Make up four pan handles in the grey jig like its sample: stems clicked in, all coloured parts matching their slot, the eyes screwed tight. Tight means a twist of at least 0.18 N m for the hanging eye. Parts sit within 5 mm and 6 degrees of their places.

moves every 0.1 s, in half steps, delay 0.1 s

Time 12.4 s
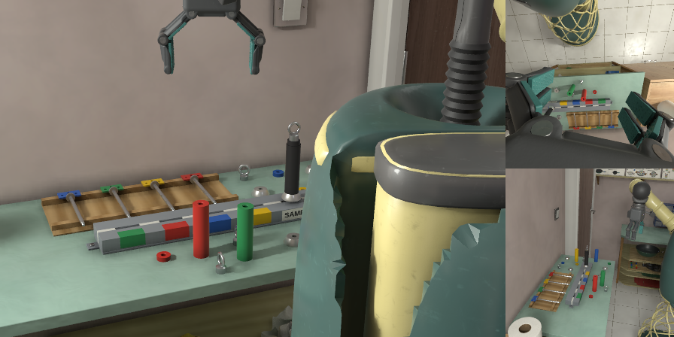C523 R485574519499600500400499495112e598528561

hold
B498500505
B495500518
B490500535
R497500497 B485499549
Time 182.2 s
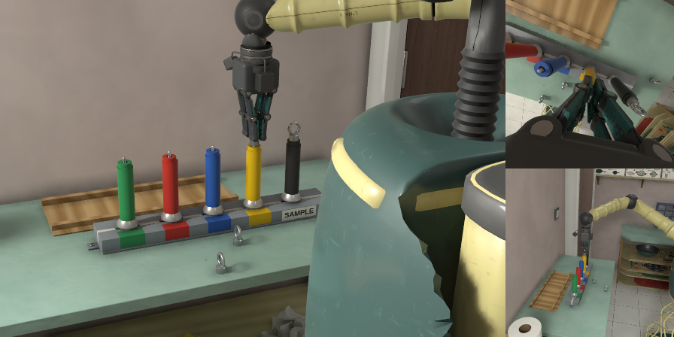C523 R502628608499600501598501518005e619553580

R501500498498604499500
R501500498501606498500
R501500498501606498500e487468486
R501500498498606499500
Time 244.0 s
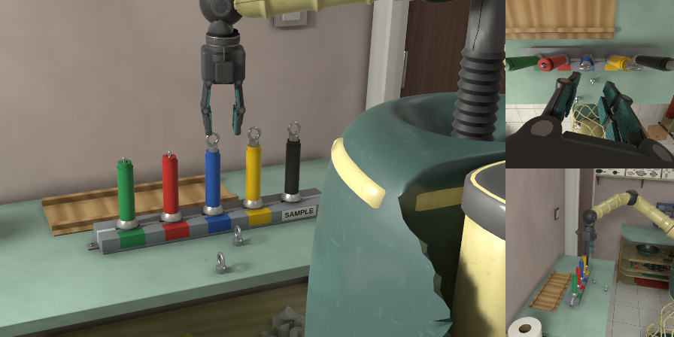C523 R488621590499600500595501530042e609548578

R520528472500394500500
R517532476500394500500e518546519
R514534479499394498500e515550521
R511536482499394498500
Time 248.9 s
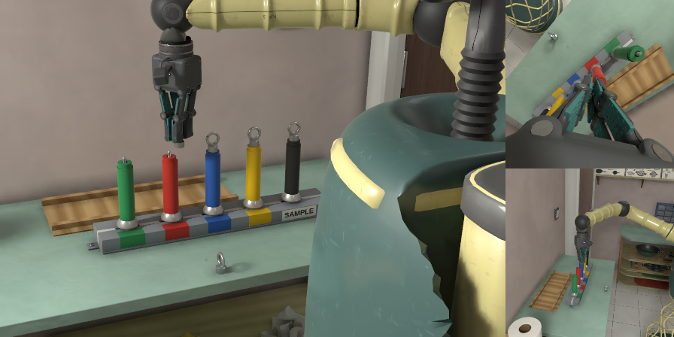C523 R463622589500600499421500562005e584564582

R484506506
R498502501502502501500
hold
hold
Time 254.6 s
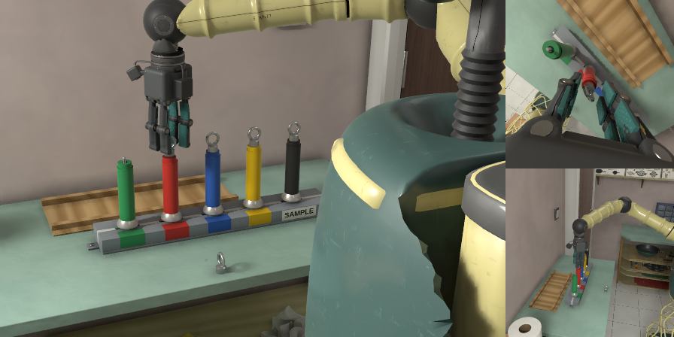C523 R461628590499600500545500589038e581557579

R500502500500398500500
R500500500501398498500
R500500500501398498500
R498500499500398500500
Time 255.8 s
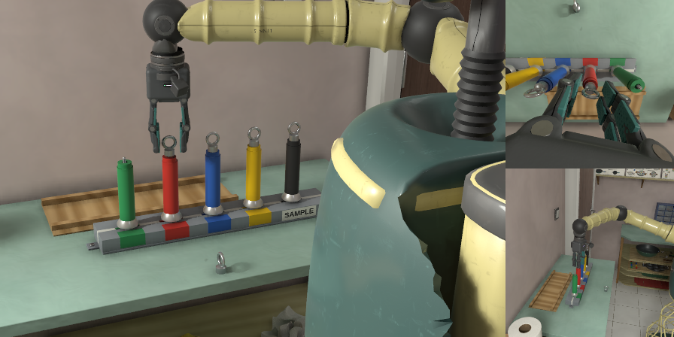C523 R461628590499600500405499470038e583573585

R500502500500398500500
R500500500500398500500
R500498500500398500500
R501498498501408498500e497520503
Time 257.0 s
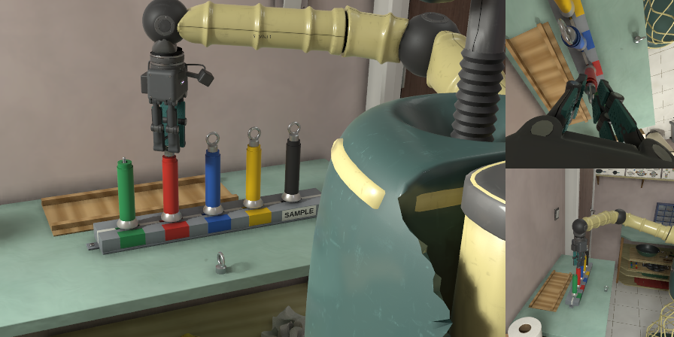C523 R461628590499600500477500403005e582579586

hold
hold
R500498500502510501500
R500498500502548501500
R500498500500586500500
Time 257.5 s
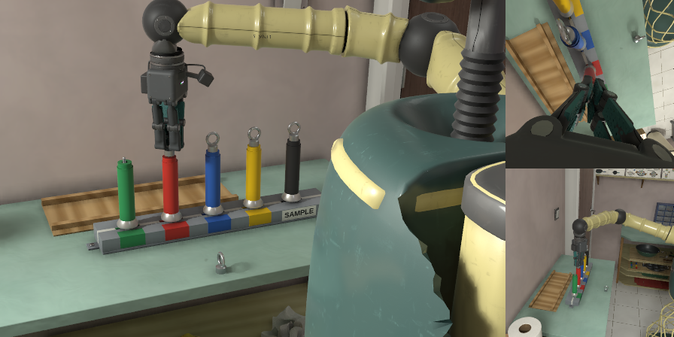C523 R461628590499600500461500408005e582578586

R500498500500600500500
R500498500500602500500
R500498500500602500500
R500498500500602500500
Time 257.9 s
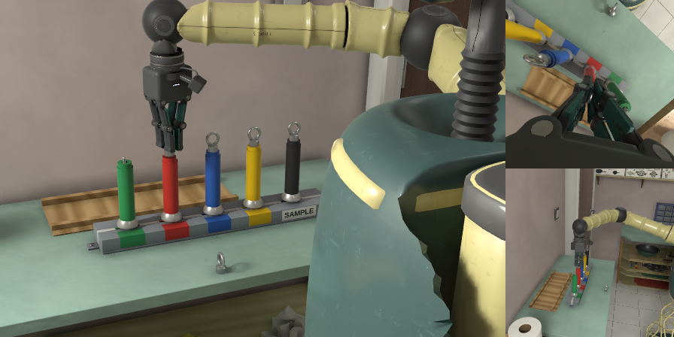C523 R461628590499600500408499460005e582573585

R500498500500602500500e501484496
R502498501502602501500
R502498501500604500500
R502498501500604500500
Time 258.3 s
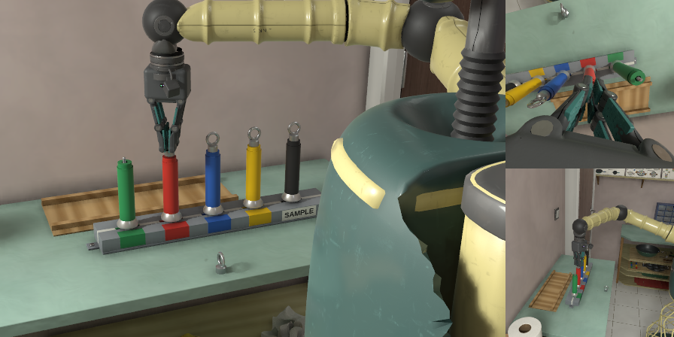C523 R461628590499600500404499527005e582569584

R500498500501602498500
R500498500500602500500
R502498501500602500500e500480494
R502498501500602500500
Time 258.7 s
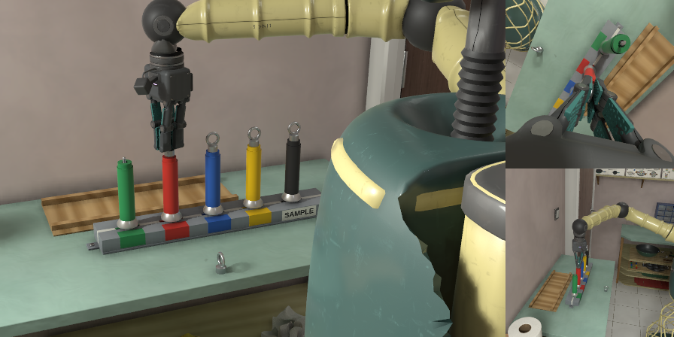C523 R461628590499600500460499592005e582564582

R502498501500602500500
R502498501500604500500
R502498501500604500500
R502498501500602500500
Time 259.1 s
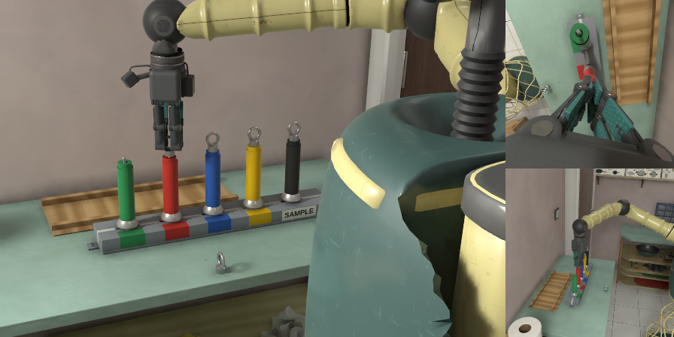C523 R461628590499600500527500596005e581558580

R502498501500602500500
R500498500501602498500
R501498498501604498500
R501498498500606500500
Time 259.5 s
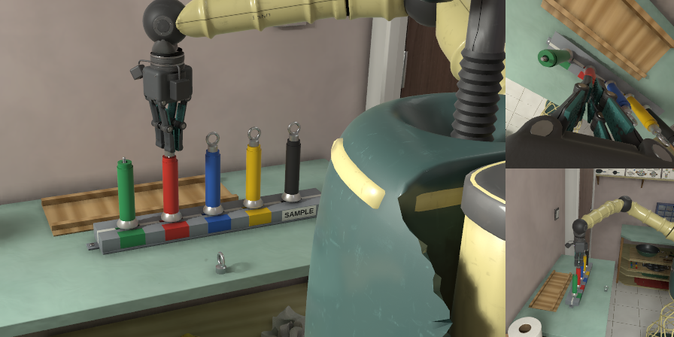C523 R461628590499600501591501541005e580551576

R502498499500606500500
R501498498500606500500e490470483
R499498498500608500500
R499498498500608500500
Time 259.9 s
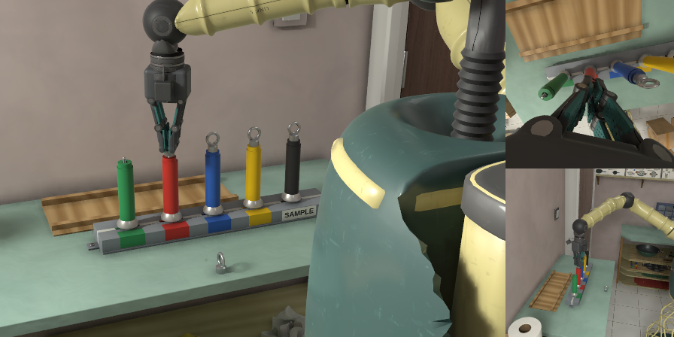C523 R461628590499600501596501471005e578544572

R499498498500608500500
R501498498500608500500
R500498500500608500500
R498498499500578500500
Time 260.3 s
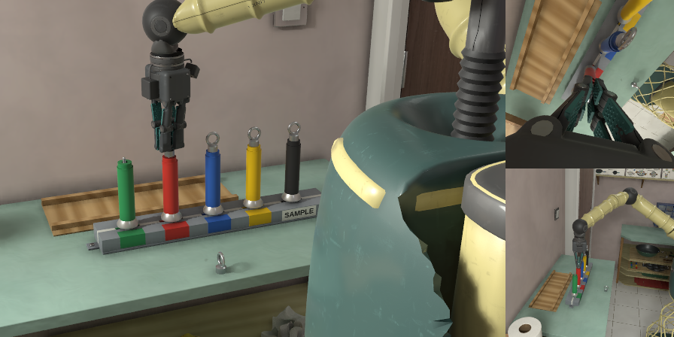C523 R461628590499600501544501410005e574535566

R498498499500534500500
hold
hold
R499498498500498500532
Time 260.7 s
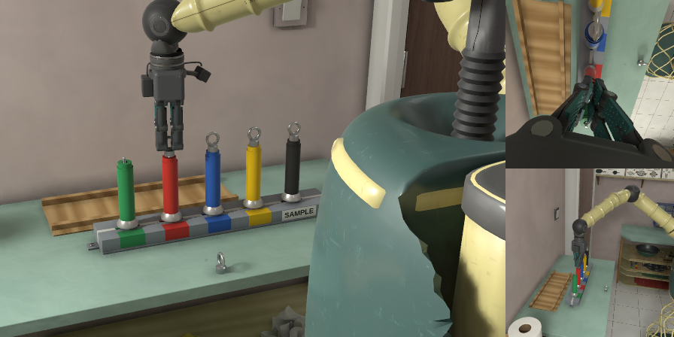C523 R461629590500600501520501402005e573533564

hold
R500498500
hold
hold
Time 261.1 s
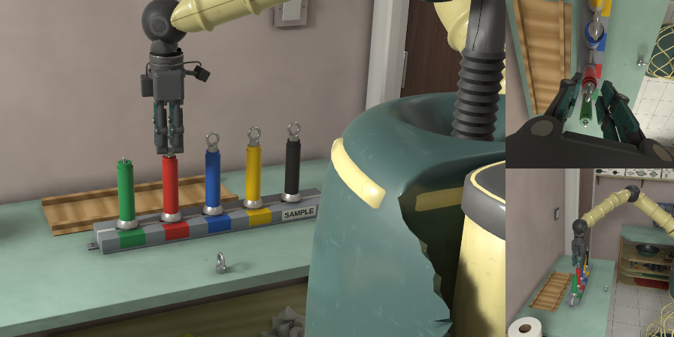C523 R461628590499600501520501402038e573533565

hold
R500500500500486500500
R500500500500444500500
R500500500500406500500
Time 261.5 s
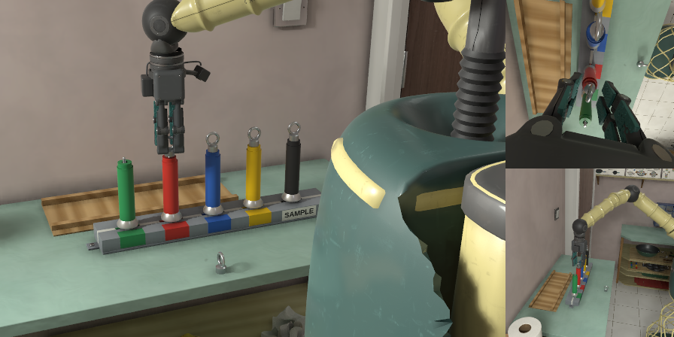C523 R461628590499600501539501408038e574536566

R502502501500392500500
R500500500500392500500
R501500498500394500500
R500500500500394500500
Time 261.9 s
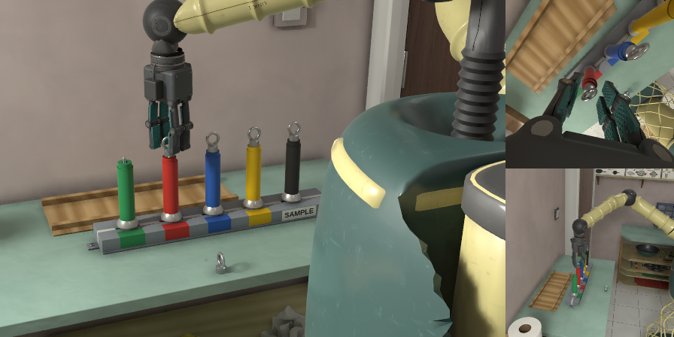C523 R461628590499600501594501465038e578544572

R500500500500394500500
R500500500500394500500
R500500500500394500500
R500500500500396500500
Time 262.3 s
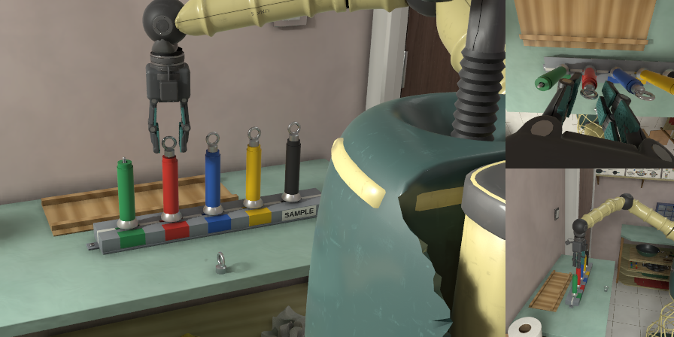C523 R461628591499600501590501544038e580552577

R501500498500398500500
R499500498500398500500
R498500499500398500500
R500500500500398500500
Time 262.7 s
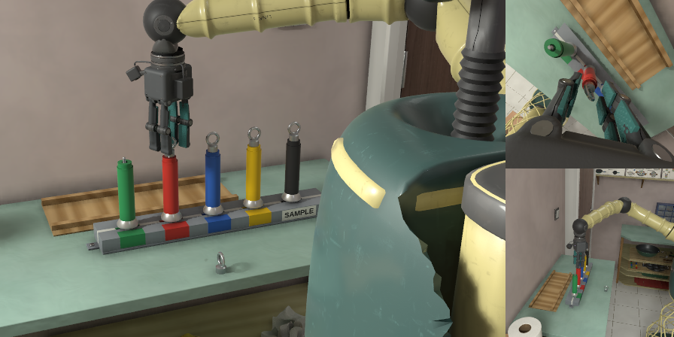C523 R461628590499600500542500591038e581559580

R500500500500398500500
R500500500500398500500
R500500500500398500500
R501502498501398498500
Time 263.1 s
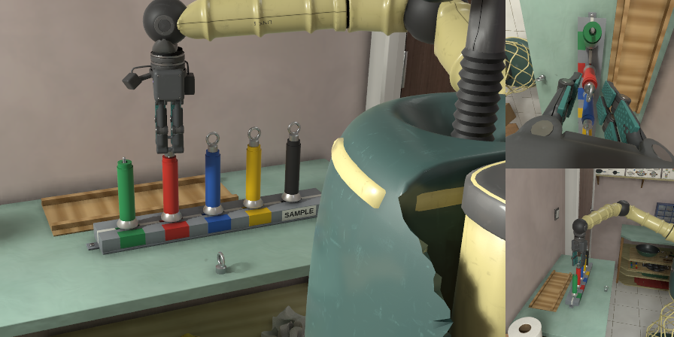C523 R461628591499600500466499594038e582564582

R499500498500398500500
R498500499500396500500e502530509
R500500500500398500500
R500500500500398500500
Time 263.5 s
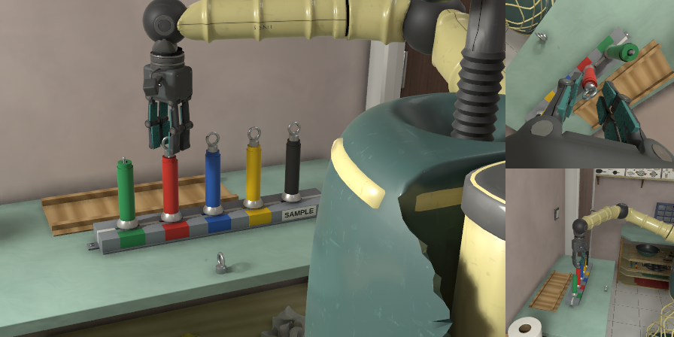C523 R461628590499600500409499542038e582570584

R501500498500398500500
R500500500500398500500
R500500500500398500500
R500500500500398500500
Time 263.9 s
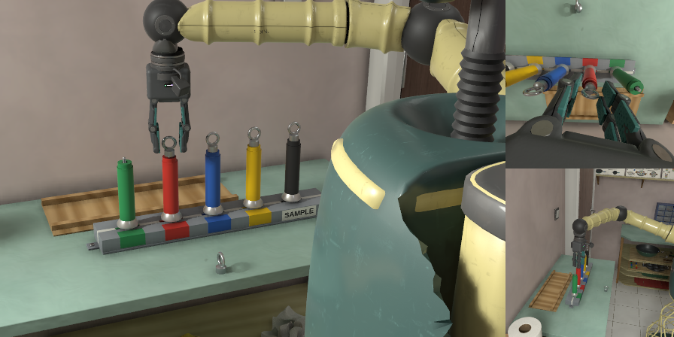C523 R461628591499600500406499466038e583574585

R498500499502398501500
R498500499502398501500
R501500498501400498500e499520504
R501500498501432498500
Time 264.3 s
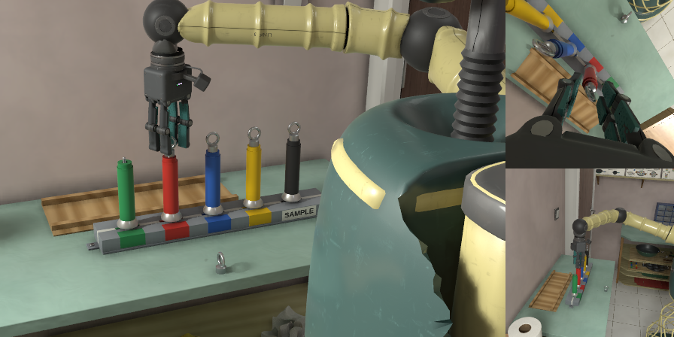C523 R461628590499600500457500410038e582578586

R500500500500474500500
hold
hold
R500500500500500500462
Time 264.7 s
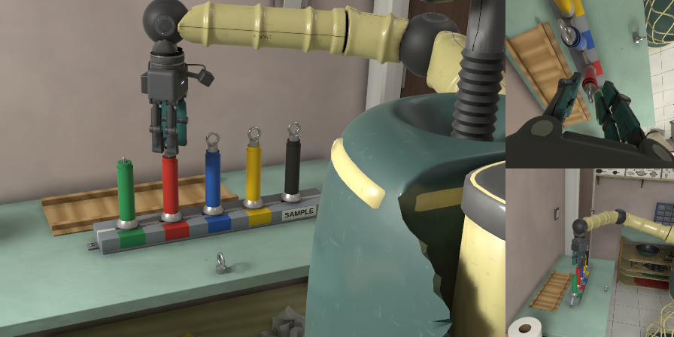C523 R461628590499600500476500403038e582579586

hold
hold
hold
R500498500500504500500
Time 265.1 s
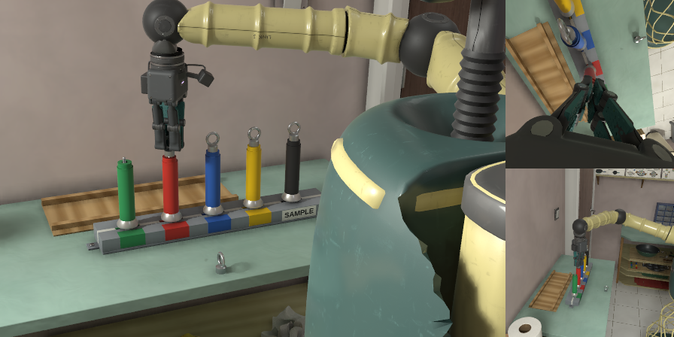C523 R461628590499600500477500403005e582579586

R500498500500536500500
R500500500500576500500
R500500500500598500500
R500500500500602500500
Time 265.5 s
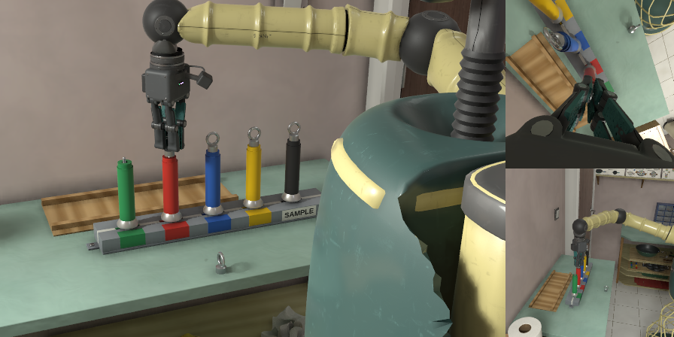C523 R461628590499600500434499425005e582576586

R500500500500602500500e497486497
R500498500500602500500
R500498500500602500500
R500500500500602500500
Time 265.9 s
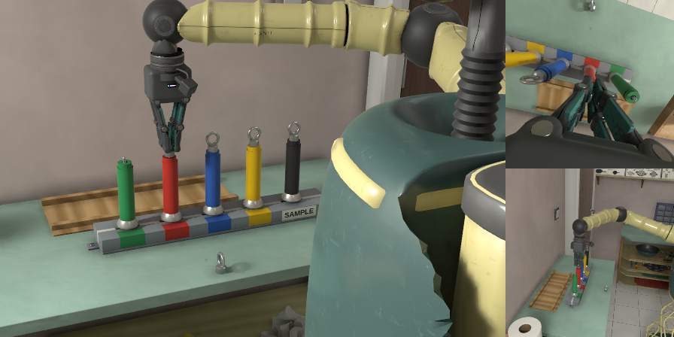C523 R461628590499600500401499483005e582572585

R500500500500602500500
R500500500500604500500
R500500500500604500500e500480494
R500500500500602500500
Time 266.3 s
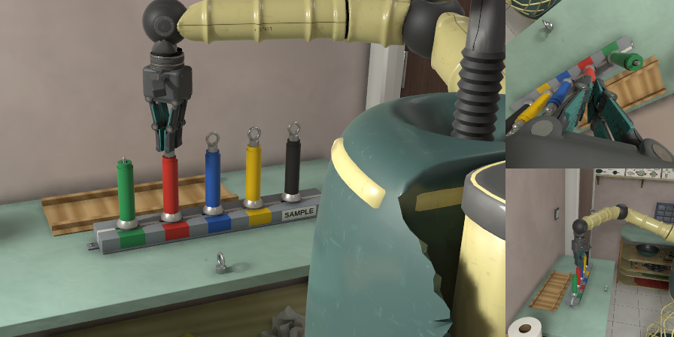C523 R461628590499600500424499565005e582568583

R502498501500602500500
R502498501500602500500
R502498501500602500500
R502498501500602500500e494478492
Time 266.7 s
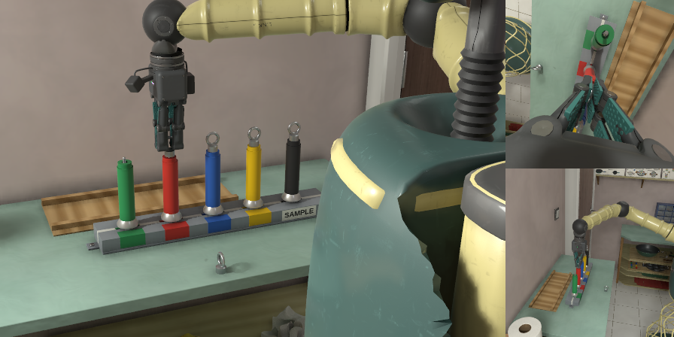C523 R461628590499600500492499600005e582562581

R500498500500604500500
R500498500500604500500
R502498501500602500500
R502498499500602500500
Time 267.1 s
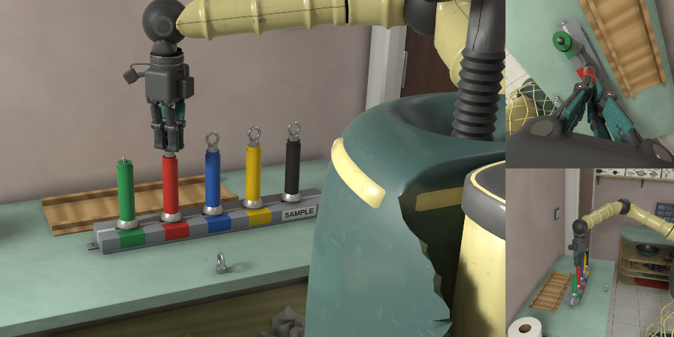C523 R461628590499600500557500582005e581556579

R501498498500602500500
R501498498500604500500
R501498498500606500500
R501498498500608500500
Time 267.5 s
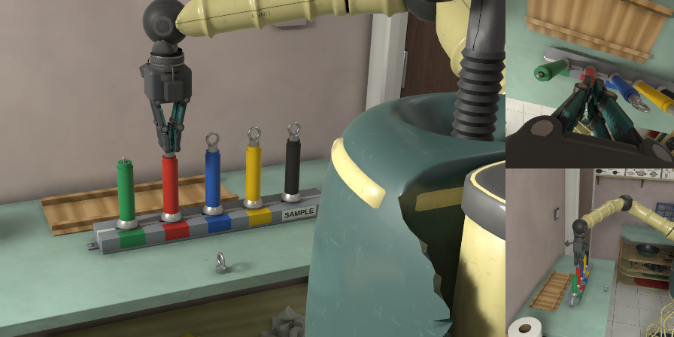C523 R461628590499600501598501517005e580549575

R499498498500608500500
R499498498500606500500
R499498498500606500500
R499498498498606499500
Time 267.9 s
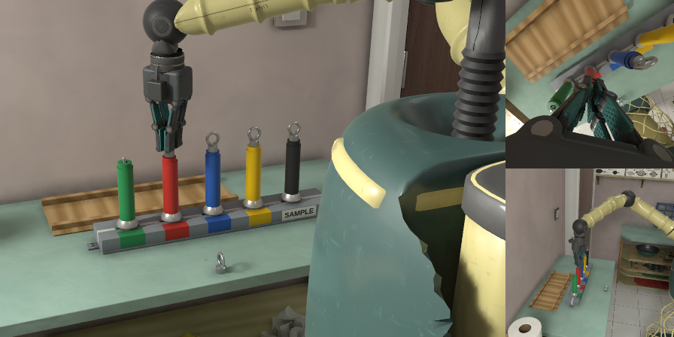C523 R461628590499600501580501440005e577540570

R499498498498606499500e484468475
R498498499500590500500
R498498499500550500500
hold
